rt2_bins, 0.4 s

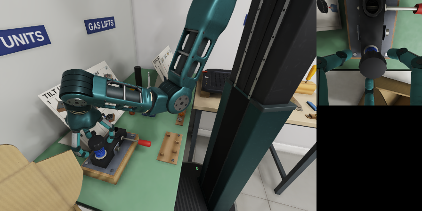R 464 78 152, -2 -1 -100, -62 78 1, 75, tips 0 -45 153, 41 24 152, -39 22 153. Base. Camera 280 431 529, -8 -82 -57, -99 10 -1

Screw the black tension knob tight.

0 124 129 142 129 123 128 127 128 128 128 128 128 128 128 128 128 128 128 128
